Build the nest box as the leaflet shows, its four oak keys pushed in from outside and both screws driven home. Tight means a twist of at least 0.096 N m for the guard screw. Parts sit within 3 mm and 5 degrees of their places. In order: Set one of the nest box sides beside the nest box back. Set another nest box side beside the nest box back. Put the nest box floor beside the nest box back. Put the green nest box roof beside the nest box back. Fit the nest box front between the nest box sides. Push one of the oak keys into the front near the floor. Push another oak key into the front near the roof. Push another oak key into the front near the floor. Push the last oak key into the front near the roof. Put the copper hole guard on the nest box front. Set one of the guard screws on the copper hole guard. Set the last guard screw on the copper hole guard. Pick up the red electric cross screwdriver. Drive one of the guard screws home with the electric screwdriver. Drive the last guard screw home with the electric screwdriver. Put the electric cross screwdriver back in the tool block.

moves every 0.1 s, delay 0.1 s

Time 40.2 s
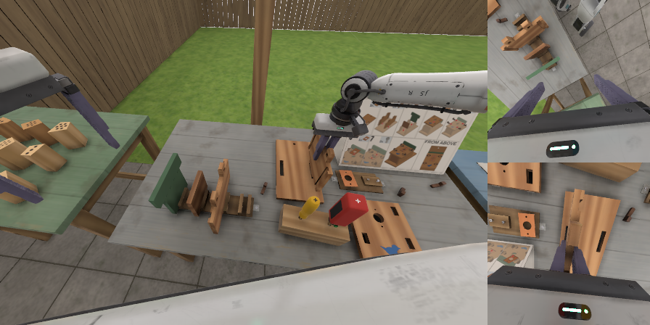C551 R570616350500600500401500511015e613525293 L422561296500600500451500413128e376496237 E491552

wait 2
R500499500
hold
R500501500
R500503500
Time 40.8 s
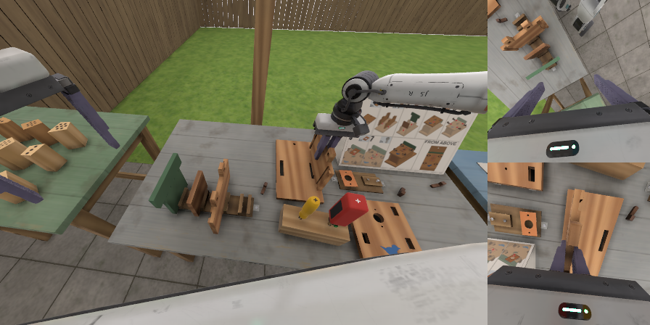C551 R570616350500600500401500511015e613525293 L422561296500600500451500413128e376496237 E491552

R500505500500499500500
R500505500
R500505500
R500505500
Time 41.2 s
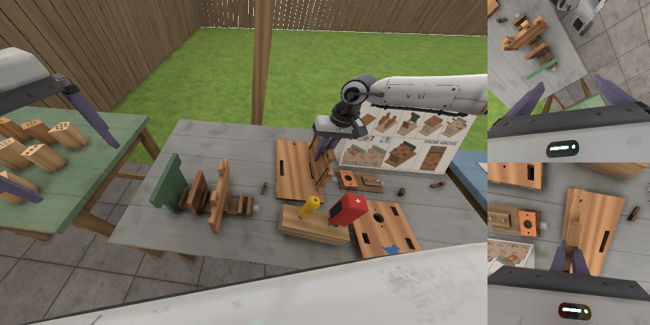C551 R570618350500600500400500510015e613526293 L422561296500600500451500413128e376496237 E491552

R500505499
R500505499
R500505500
R500505500
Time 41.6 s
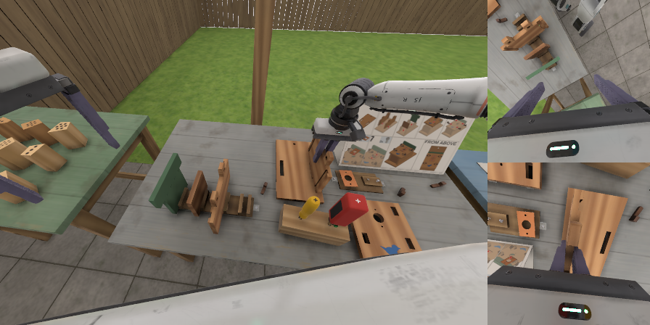C551 R570621350500600500400500510015e613527294 L422561296500600500451500413128e376496237 E491552

R499505500
R500504500
R500502500
hold
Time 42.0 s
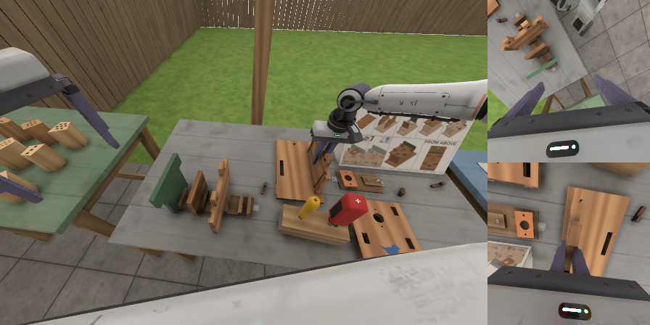C551 R570622350500600500400500510015e612528294 L422561296500600500451500413128e376496237 E491552

hold
R500500500
hold
hold
hold
R500500500500500500529
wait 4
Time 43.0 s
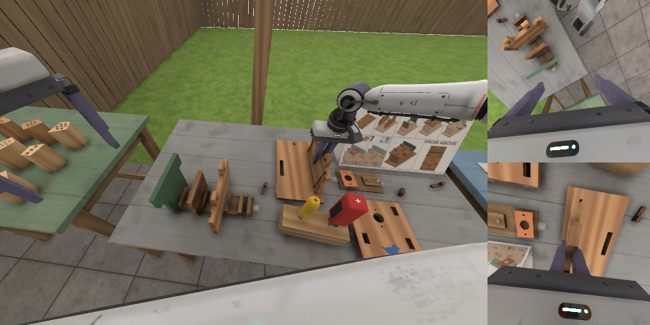C551 R570622350500600500400500510021e612528294 L422561296500600500451500413128e376496237 E491552

hold
hold
hold
R500492500
R500483500500500500506
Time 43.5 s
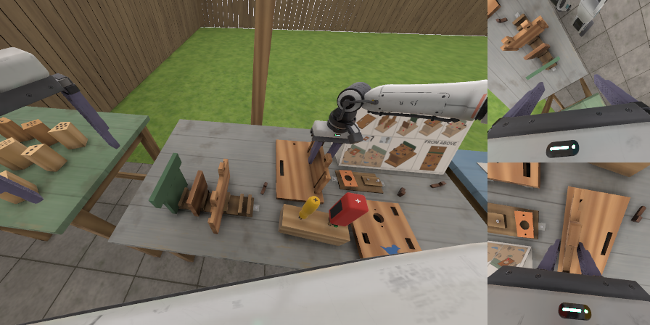C551 R570621350500600500400500510044e613527294 L422561296500600500451500413128e376496237 E491552

R500474500
R500469499
R499466500
R498465499
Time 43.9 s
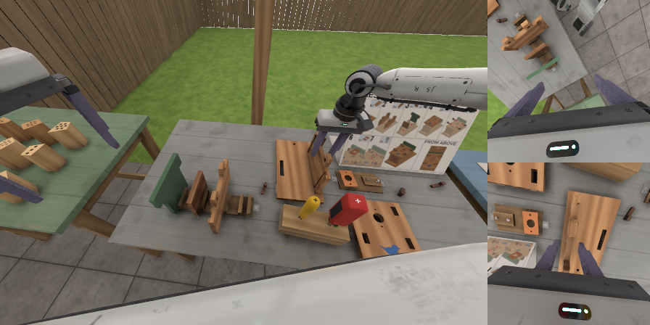C551 R570608350500600501400500510050e614523292 L422561296500600500451500413128e376496237 E491552

R491465494499501500500
R481467489499503500500e497484499
R470475483500504500500
R465484480500505499500
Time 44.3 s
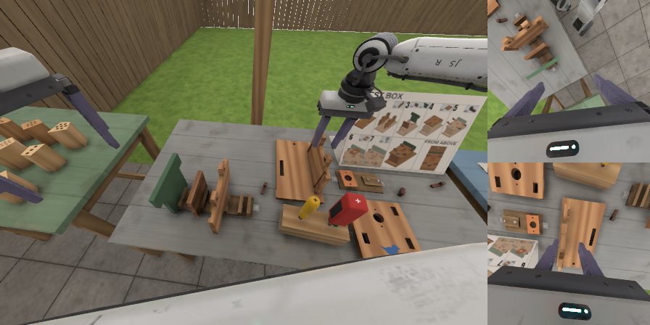C551 R564595347500600500401500513050e614519291 L422561296500600500451500413128e376496237 E491552

R469494483499505500500
R478501488499504500500
R489503494
R497501498500500501500
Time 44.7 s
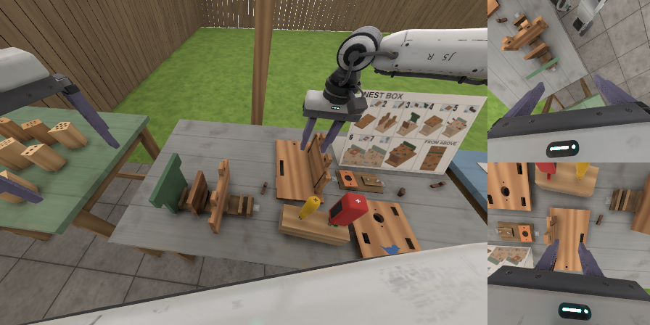C551 R552593340501600500402501519050e611516293 L422561296500600500451500413128e376496237 E491552

hold
hold
B500500501
B500500510
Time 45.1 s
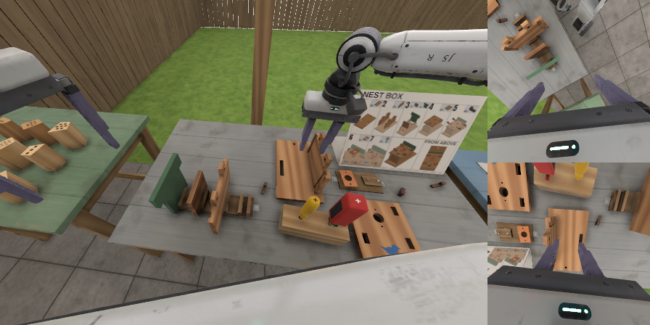C551 R552593340500600500402500519050e611516293 L422561296500600500451500413128e376496237 E491552

B500500526
R499500501 B500500543
R498500501 L498500499 B500500556
R498500500 B500500563
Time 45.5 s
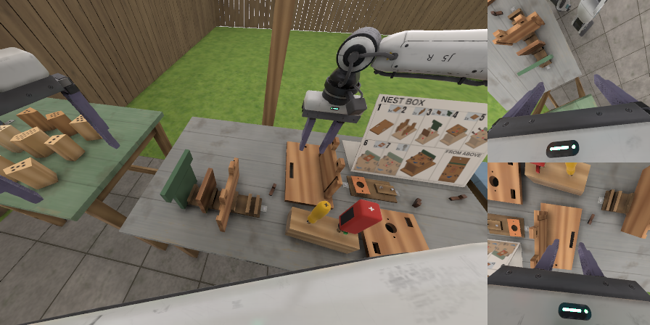C551 R552593340500600500402500519050e610516293 L422561296500600500451500413128e376496237 E491552

B500500562
B500500555
B500500542
R501500500 B500500525
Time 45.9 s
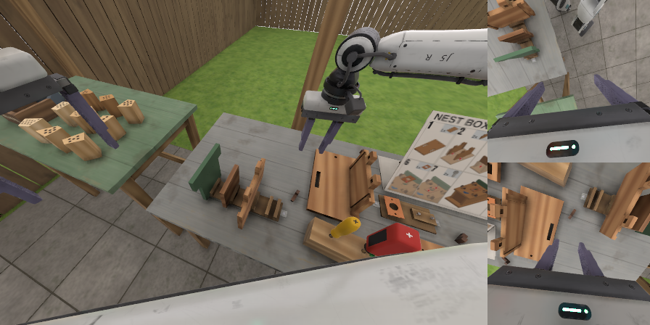C551 R552593340500600500402500519050e612516292 L422561296500600500451500413128e376496239 E491552

L501500501
R502500500 L502500501
hold
hold
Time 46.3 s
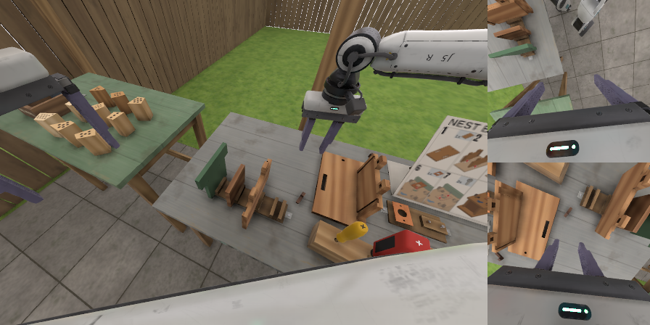C551 R552593340500600500402500519050e610516294 L422561296500600500451500413128e376496237 E491552

hold
R493500496500501500500
R485499491500502500500
R473498485500504500500
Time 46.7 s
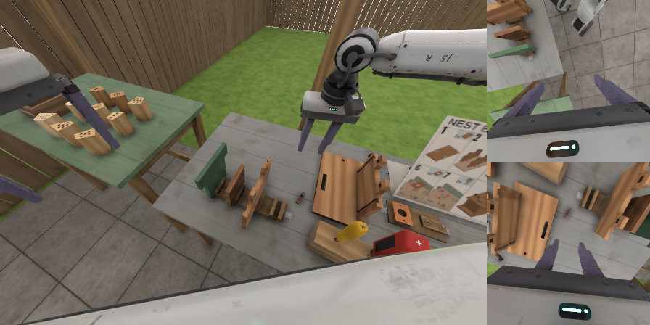C551 R549593338500600500402500520050e609515294 L422561296500600500451500413128e376496237 E491552

R464498480500506500500
R459498477500506500500
R459498477500506500500e475489514
R459499477499506500500e473489514
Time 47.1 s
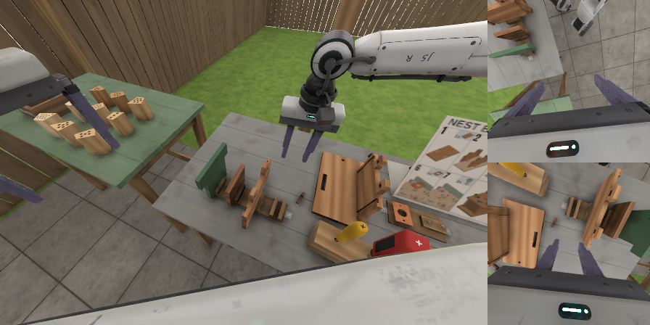C551 R532592328500600500404500529050e600512300 L422561296500600500451500413128e376496237 E491552

R459500477499506501500e470491514
R460506477500506501500
R464511480500506501500
R473513485500504500500
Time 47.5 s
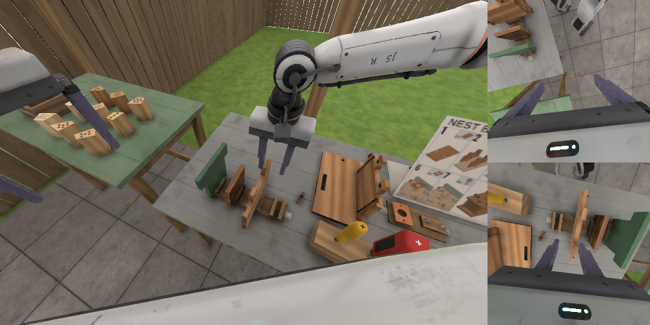C551 R515595318500600500407500538050e587509306 L422561296500600500451500413128e376496237 E491552

R483512491500502500500
R493507496500501501500
R498502499
R500500500
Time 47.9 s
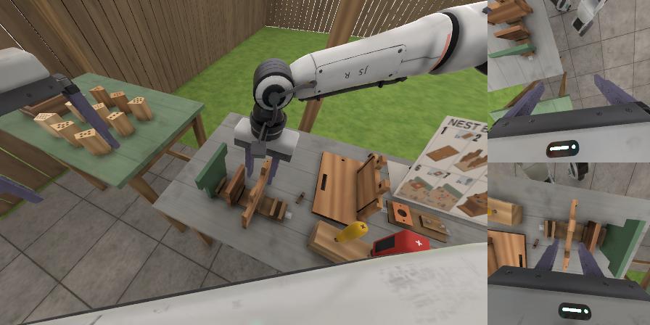C551 R510598316500600500408500540050e583510308 L422561296500600500451500413128e376496237 E491552

hold
R500501500
R500507500
R500515500
R500526500
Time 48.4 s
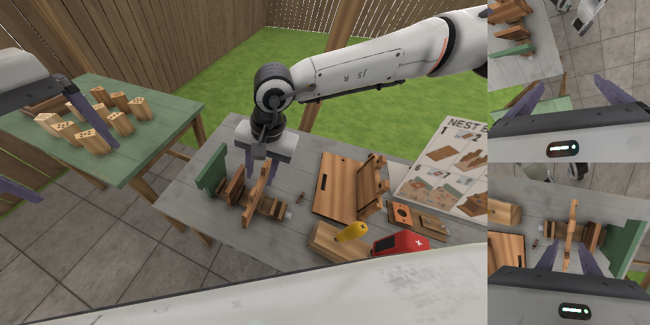C551 R510601316500600500408500540050e582512309 L422561296500600500451500413128e376496237 E491552

R500534500
R500536500
R500534501e493515505
R500527500
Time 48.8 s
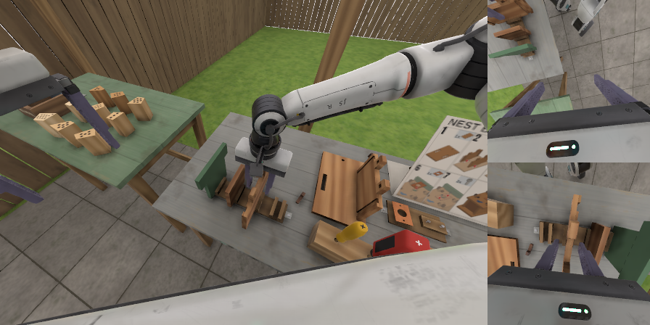C551 R510615316500600500408500540050e581518310 L422561296500600500451500413128e376496237 E491552

R500517500500500500500
R500508500
hold
hold
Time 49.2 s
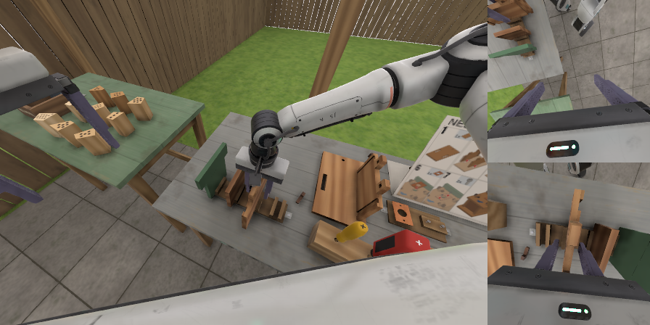C551 R510621316500600500408500540050e579522312 L422561296500600500451500413128e376496237 E491552

R500500500500500500460
R501500500500500500460
R501500500500500500460
R500500500
hold
